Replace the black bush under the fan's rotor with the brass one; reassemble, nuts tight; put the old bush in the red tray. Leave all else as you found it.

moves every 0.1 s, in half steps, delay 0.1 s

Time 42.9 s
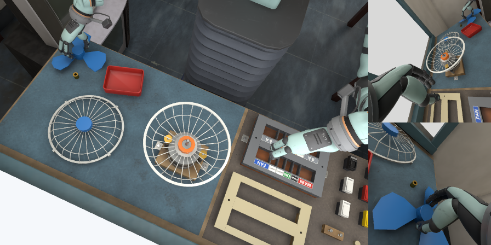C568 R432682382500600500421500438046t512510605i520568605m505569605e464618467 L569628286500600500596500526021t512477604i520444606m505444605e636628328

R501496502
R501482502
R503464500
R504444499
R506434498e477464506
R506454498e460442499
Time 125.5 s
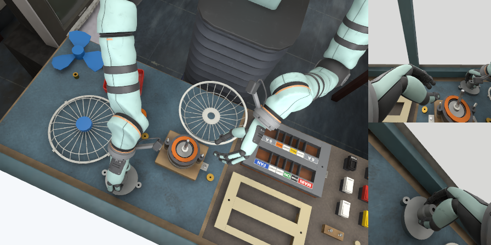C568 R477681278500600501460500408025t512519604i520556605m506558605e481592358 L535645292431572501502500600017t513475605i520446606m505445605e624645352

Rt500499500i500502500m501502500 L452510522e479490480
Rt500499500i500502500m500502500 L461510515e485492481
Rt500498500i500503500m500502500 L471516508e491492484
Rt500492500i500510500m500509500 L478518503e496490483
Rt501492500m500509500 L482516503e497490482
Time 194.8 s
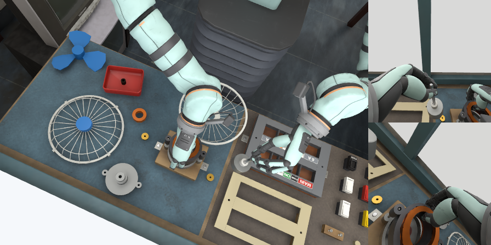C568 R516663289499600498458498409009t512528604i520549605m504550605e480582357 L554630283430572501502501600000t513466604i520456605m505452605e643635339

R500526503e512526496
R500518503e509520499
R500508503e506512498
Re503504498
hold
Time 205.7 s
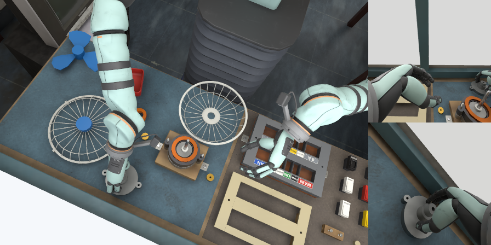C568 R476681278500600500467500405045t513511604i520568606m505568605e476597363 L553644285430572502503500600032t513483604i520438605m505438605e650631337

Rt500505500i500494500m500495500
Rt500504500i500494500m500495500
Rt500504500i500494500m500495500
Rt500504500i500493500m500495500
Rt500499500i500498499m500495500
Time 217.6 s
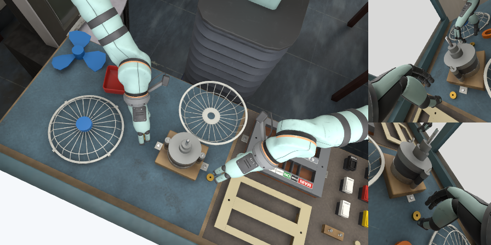C568 R490676311500600500509500400032t513517605i520562605m505561605e453585379 L545658281494600504585503552032t513483604i520438605m505438605e637607313

L487558502498488497500
L483574504499478498500
L487568506500478500500
L492548506498484501500
L496522505498492501500
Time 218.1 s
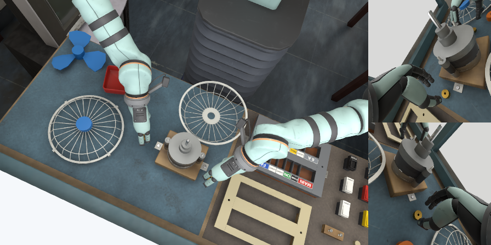C568 R490678311500600500509500400032t513517605i520562605m505561605e453586379 L541675281500600501581500559032t513483604i520438605m505438605e629616317

hold
hold
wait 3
R503498500
hold
hold
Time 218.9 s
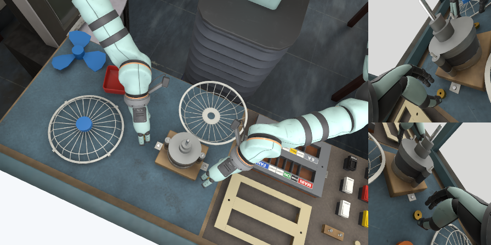C568 R490678311500600500509500400032t513517605i520562605m505561605e453586379 L540678281500600500579500561032t513483604i520438605m505438605e628619319

L501498502
hold
R501498502 L501498502
R501508502 L501508502
R501520502 L501520502
R500524503 L501524502
R500524503 L501522502
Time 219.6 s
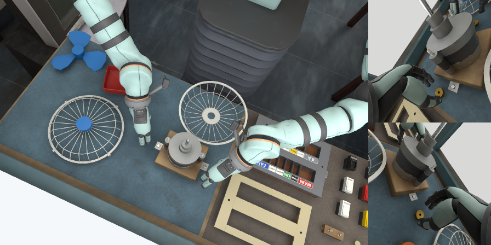C568 R491680311500600500509500400032t513517605i520562605m505561605e454588379 L540681281500600500579500561032t513483604i520438605m505438605e627620319

R500520500 L501520502
R501516502 L501516502
R501508502 L501510502
hold
hold
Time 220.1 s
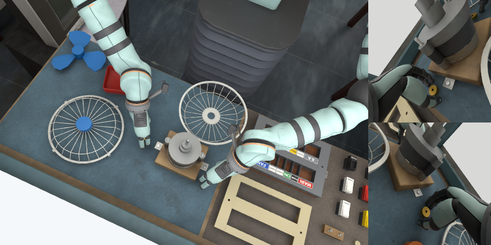C568 R490686311500600500509500400032t513517605i520562605m505561605e455593379 L540686281500600500579500561032t513483604i520438605m505438605e625622321

Rt500503500i500498500m500497500 Lt500497500i500502500m500503500
Rt500506500i500496500m500495500 Lt500495500i500504500m500505500
Ri500496500m500495500 Li500504500
Rt500505500i500496500m500495500 Lt500496500i500504500m500505500
Rt500504500i500496500m500495500 Lt500496500i500504500m500505500
Rt500504500i500496500m500495500 Lt500496500i500504500m500505500
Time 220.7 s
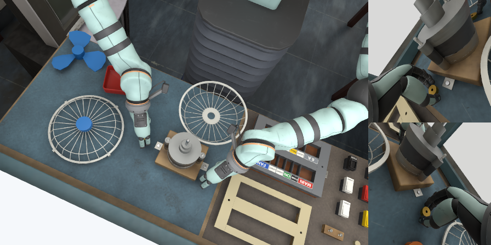C568 R490686311500600500509500400022t513523605i520558605m505556605e455593379 L540686281500600500579500561023t513478604i520442605m505443605e625622321

Rt500505500i500496500m500494500 L501496502t500496500i500504500m500505500
Rt500499500i500495500m500499500 Lt500501500i500504500m500500499
Rt500503499i500499500m500498499 Li500505500m500500499
Rt501509497i500498499m500496498 Li500505500
Rt501515495i499497498m500494497 Lt500493499i500501500m500503500
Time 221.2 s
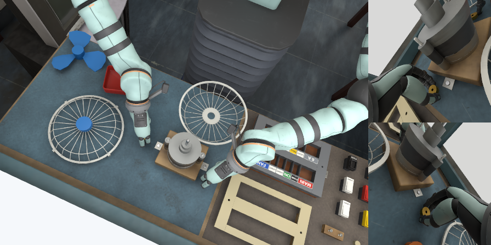C568 R490686311500600500509500400017t513523605i520553606m505552606e455593379 L540686281500600500579500561018t513478605i520448605m505447605e625622321

Rt501511497m500495498 Lt501488497i499501499m500505499
Lt501490498i499500499m500504499
Ri499495499 Li499502499
Lt501492498i499504498m500505498
R501496502 Lt500491498
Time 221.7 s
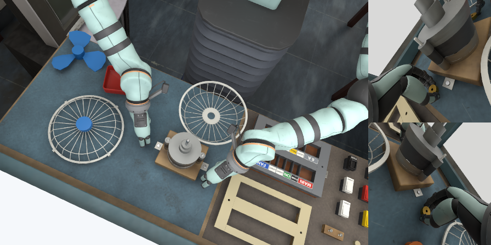C568 R490686311500600500509500400015t513526604i520554605m506552605e455593379 L540686281500600500579500561015t513475604i520447605m505448605e625622321

hold
R501494502t501511497 L501494502t500490497i500504499
R501480502m500494497 L501482502
R500460503e494464495 L503464500m500505498
R495436503e488442496 L506442501i499505499m500506498e513474481
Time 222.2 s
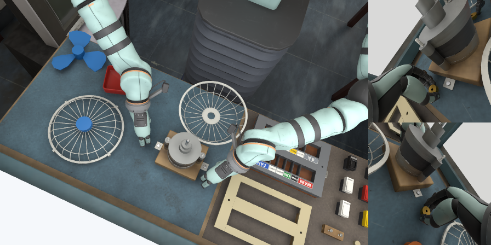C568 R490685311500600500509500400015t513526604i520554605m506552605e455592379 L540685281500600500579500561015t513475604i520447605m505448605e626621320

R496418505e486430500 L507426500e518466477
R495406503t500512497i499494499m499494498 L507414500t501489497e518462477
R503404500t501513496i499493498m499493498 L505410504t501487496i499506498m499507497e516460477
R531420485 L488416518
R560444470t501513496 L471430535
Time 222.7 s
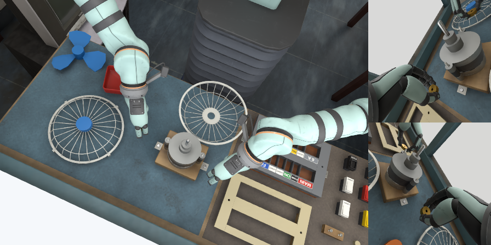C568 R490663311500600499509499400014t513526604i520554605m505552605e451573380 L541665281499600500579501562014t513475604i520448605m505448605e631612315

R574464463 L456454545
R572482464t500509498i500496499m500495498 L451478549
R550500475 L466500536
R528512488 L485512520
Rm500496498e510508490 L494508512t500490498i499504499m500506498
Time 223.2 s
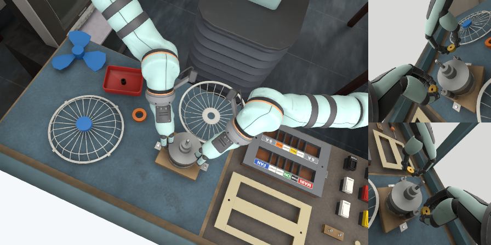C568 R506656302500600500509500400015t513526605i520554605m505552606e460569369 L531656291500600500579500562014t513475604i520448605m505448605e624611314

R504502502 Lt500492498i499503499m500505498
L501498502
hold
hold
hold
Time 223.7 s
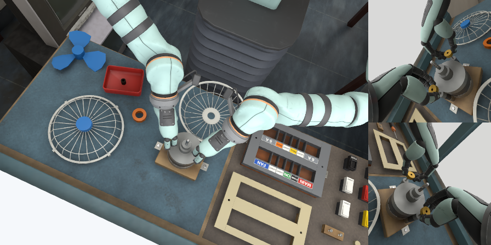C568 R507657302500600500509500400015t512526605i520554605m505552605e462571368 L530657292500600500579500561014t513475604i520448605m505448605e623612314

R500496503
L503496500
hold
Lt500490498i499504499
L501498502
Lt500490497m500506497
